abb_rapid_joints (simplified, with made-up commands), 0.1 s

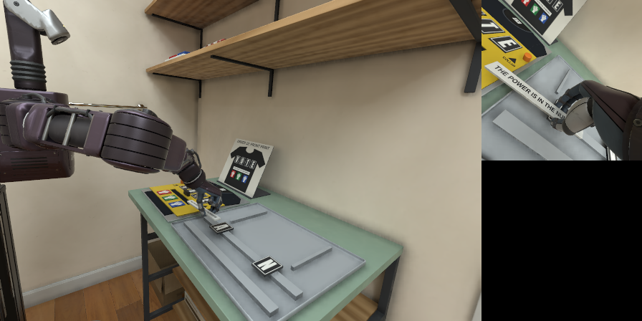R joints 92 62 -111 125 41 -59 76, 469 -195 874, 0 0 -100, 100 7 0, 17, tips 13 25 104, 19 54 105, 5 54 104, -9 35 47, -18 35 43. Torso joints 627. Camera 180 -808 1186, 53 82 -21, 84 -53 6
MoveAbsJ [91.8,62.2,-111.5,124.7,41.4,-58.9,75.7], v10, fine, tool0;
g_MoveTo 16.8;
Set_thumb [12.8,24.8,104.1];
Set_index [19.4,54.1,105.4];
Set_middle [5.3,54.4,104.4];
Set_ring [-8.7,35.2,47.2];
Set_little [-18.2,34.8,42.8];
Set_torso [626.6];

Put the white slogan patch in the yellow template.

MoveAbsJ [91.8,51.6,-111.1,124.6,40.7,-64.6,84.5], v500, fine, tool0;
g_MoveTo 2.4;
Set_thumb [13.8,34.9,101.2];
Set_index [18.7,49.5,103.3];
Set_middle [5.1,50.4,103.1];
Set_ring [-8.8,35.4,47.0];
Set_little [-17.9,34.8,42.7];
Set_torso [624.8];
